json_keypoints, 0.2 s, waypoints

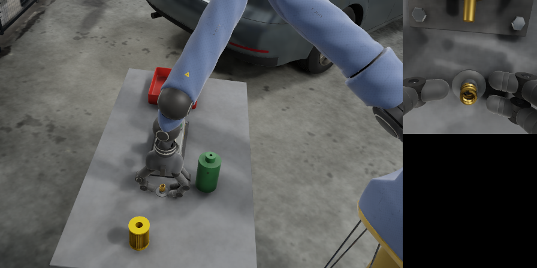R 643 -489 6, 0 -1 -100, -90 43 -1, 43, tips 0 -35 160, 15 30 160, -15 30 160. Base. Camera 926 240 928, -36 -67 -65, -91 39 10
{"arm": {"points": [642.9, -487.9, 126.4, 671.6, -502.1, 6.6, 615.1, -474.9, 6.2], "thumb": [0.0, -35.1, 159.7], "index": [15.2, 30.1, 159.7], "middle": [-15.2, 30.1, 159.7]}, "base": [0.0, 0.0, 0.000]}

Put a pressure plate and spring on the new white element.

{"arm": {"points": [642.9, -488.0, 120.7, 670.8, -501.7, 1.0, 616.4, -475.6, 0.5], "thumb": [0.0, -31.8, 158.8], "index": [15.2, 32.0, 160.5], "middle": [-15.2, 31.2, 159.6]}, "base": [0.0, 0.0, 0.001]}
